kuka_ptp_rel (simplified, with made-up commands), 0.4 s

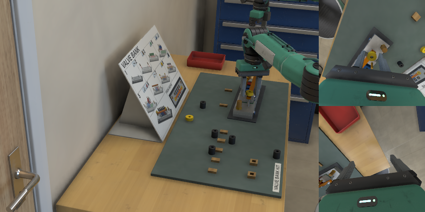R joints 92 15 -85 68 -91 96 -127, 704 -51 151, 0 0 -100, 0 -100 0, 110. L joints 85 71 -85 111 89 -91 -6, 520 400 96, 0 0 -100, 72 69 0, 40. Torso joints 570. Base. Camera -92 1880 837, 50 -74 -46, -82 -57 2

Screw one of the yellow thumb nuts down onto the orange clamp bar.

L: PTP_REL {A1 -0.41, A2 -0.07, A3 0.53, A4 -0.12, A5 -0.13, A6 -0.26, A7 46.86}
